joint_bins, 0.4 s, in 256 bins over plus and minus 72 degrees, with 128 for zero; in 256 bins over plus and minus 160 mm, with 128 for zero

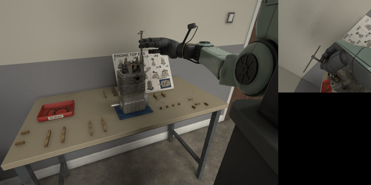R joints -2 -9 100 89 -61 1, 473 256 1125, -17 98 0, 98 17 0, 4, tips 19 43 149, 30 66 150, 8 66 150, -13 50 70. Torso joints 830. Base. Camera -214 221 1218, 89 7 -45, 8 -100 -1

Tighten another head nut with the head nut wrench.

128 128 130 127 128 130 0 129 134 126 128 125 126 128 124 126 128 129 128 128 128 128 128
